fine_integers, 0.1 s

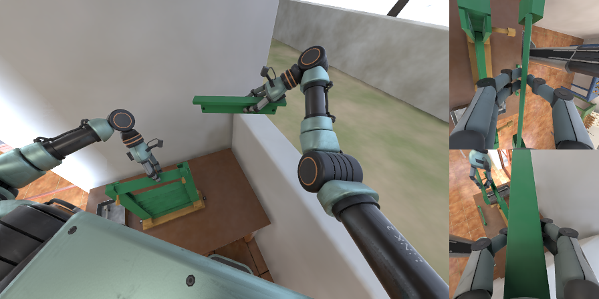R 620 87 649, -15 73 -66, 98 21 1, 14, tips 0 -15 145, 12 16 146, -12 16 146. L 330 357 467, -27 -42 -87, -69 -55 48, 2, tips 0 10 145, 12 -9 146, -12 -9 147. Base. Head 17 50. Camera 129 25 980, 61 19 -77, 29 -96 0
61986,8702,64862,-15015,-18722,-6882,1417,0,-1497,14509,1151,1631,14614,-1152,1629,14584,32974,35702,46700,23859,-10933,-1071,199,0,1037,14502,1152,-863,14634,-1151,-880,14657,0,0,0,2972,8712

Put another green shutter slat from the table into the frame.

61938,8736,64918,-15001,-18714,-6890,0,0,481,13532,1151,-104,13878,-1151,121,14003,35708,39657,47526,24127,-10857,-329,0,0,-1033,13375,1151,792,13773,-1152,801,13777,-13,12,-1,2963,8713
